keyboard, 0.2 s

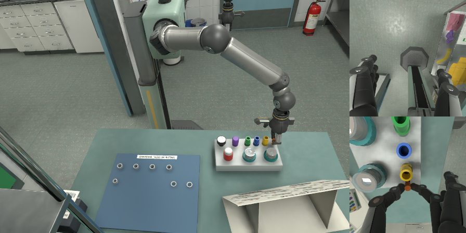R 342 862 657, 2 100 0, 7 -1 100, 9, tips 0 -14 145, 23 83 143, 0 13 146, -23 82 143. L 238 710 1370, 0 100 0, -12 0 -99, 126, tips 0 76 145, 23 -74 147, 0 -74 147, -23 -74 147. Base. Camera 945, -9 71 70, 99 12 0

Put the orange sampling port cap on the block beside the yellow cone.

R> a1 f4 x9
